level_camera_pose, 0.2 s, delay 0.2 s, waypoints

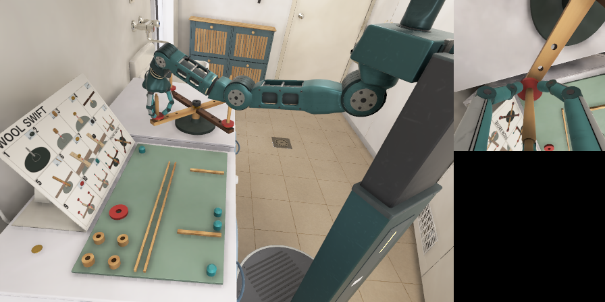R -211 502 913, -1 100 0, 68 0 -73, 32, tips 0 -22 152, 21 12 153, -23 13 153. Base. Camera 621, 7 58 81, 99 -12 0
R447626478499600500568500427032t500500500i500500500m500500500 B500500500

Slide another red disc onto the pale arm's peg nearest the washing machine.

R447626478499600500568500427051t500485500i510506499m492505499
